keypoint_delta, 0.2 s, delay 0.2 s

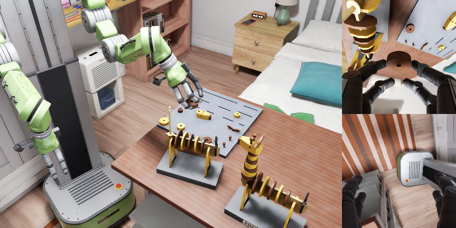R -443 762 732, -14 97 18, -61 -23 76, 126, tips 18 -74 147, 18 74 147, -18 74 147, -18 -74 147. L 69 600 843, 56 82 -13, 22 0 97, 40, tips 18 28 146, 18 -29 146, -18 -15 143, -18 15 143. Base. Camera 855, -2 62 79, 100 3 0

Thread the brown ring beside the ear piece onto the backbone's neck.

R500500500t500500500i500500500m500500500r500500501 L445443447494501496507501523t500490498i500515497m500500500r500500500 B500500500
